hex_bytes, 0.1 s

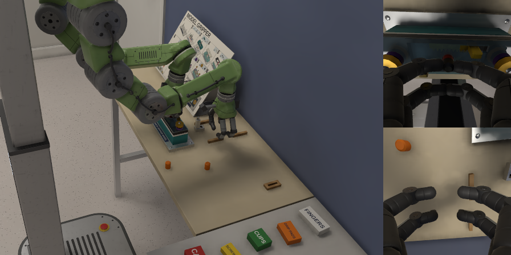R 176 965 1252, 0 100 0, -35 0 94, 26, tips 19 -21 131, 18 21 131, -18 21 131, -18 -21 131. L -19 966 1340, -17 98 -10, 43 -2 -90, 9, tips 17 13 130, 18 -11 130, -18 -5 128, -18 5 128. Base. Camera 1050, 5 60 80, 100 -8 0

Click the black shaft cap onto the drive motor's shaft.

800800800800800800CBD8008008008008008008008008008008008007FC8017EA800800800FFF800800800800800800800800800800800800800800800
